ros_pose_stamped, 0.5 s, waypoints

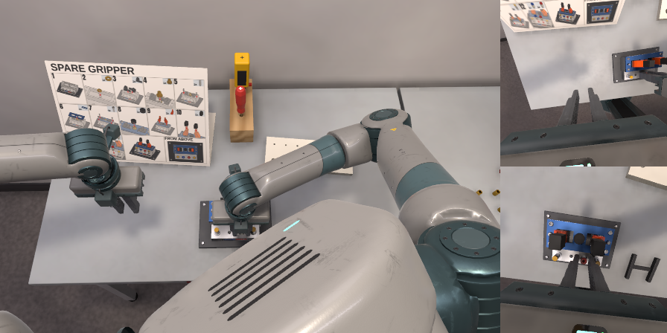R 368 -46 56, 0 0 -100, -29 -96 0, 23. L 455 195 209, 0 0 -100, -29 -96 0, 23. Base. Camera 72 36 1053, 42 -15 -90, -31 -95 1
right_pose: {position: {x: 0.3677, y: -0.0463, z: 0.0556}, orientation: {x: -0.989, y: 0.147, z: -0.002, w: 0.001}}
right_gripper: {position: 0.0225}
left_pose: {position: {x: 0.4548, y: 0.1949, z: 0.2092}, orientation: {x: 0.989, y: -0.146, z: 0.003, w: 0.001}}
left_gripper: {position: 0.0231}
base: {forward: 0.0000, left: 0.0000, turn_left: 0.000}

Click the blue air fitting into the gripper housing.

right_pose: {position: {x: 0.3679, y: -0.0589, z: 0.1104}, orientation: {x: -0.989, y: 0.147, z: -0.002, w: 0.001}}
left_pose: {position: {x: 0.4548, y: 0.1949, z: 0.2091}, orientation: {x: 0.989, y: -0.146, z: 0.003, w: 0.001}}
base: {forward: -0.0001, left: 0.0000, turn_left: 0.000}
